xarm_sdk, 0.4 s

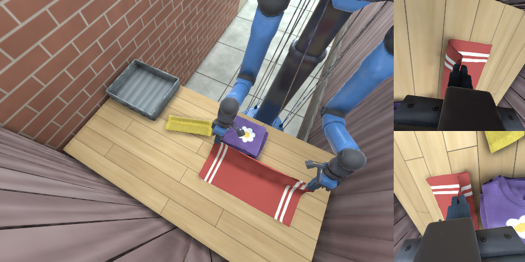R 507 -191 146, 31 0 -95, -95 0 -31, 2. L 500 258 147, 31 0 -95, 95 0 31, 2. Base. Camera 827 -95 977, -35 -23 -91, -50 87 -3
right.set_servo_cartesian([507.1, -190.6, 146.1, -161.7, 0.2, -90.0])
right.set_gripper_position(17)
left.set_servo_cartesian([500.4, 257.9, 146.6, 161.9, 0.0, 90.0])
left.set_gripper_position(20)
base.move(0.0, 0.0, 0.0)

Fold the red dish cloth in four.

right.set_servo_cartesian([498.9, -191.0, 142.1, -161.0, 0.2, -90.0])
right.set_gripper_position(11)
left.set_servo_cartesian([493.0, 258.2, 142.3, 161.1, 0.0, 90.0])
left.set_gripper_position(0)
base.move(0.2, 0.0, 0.0)
